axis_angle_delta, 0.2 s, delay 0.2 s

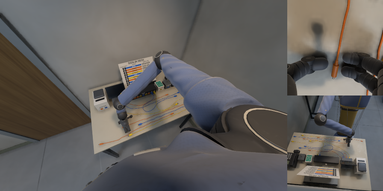R 507 7 1, 2 6 -100, -99 -12 -2, 25, tips 0 -25 158, 15 23 158, -15 23 159. Base. Camera 126 -33 938, 57 -23 -79, -38 -92 0

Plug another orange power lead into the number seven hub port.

position: 0.1 0.0 -0.5; rotation: 0.63 -0.76 -0.19 0.3; gripper: 1.6; thumb: 0.0 0.6 0.0; index: 0.0 -0.4 0.2; middle: 0.0 -0.6 0.0
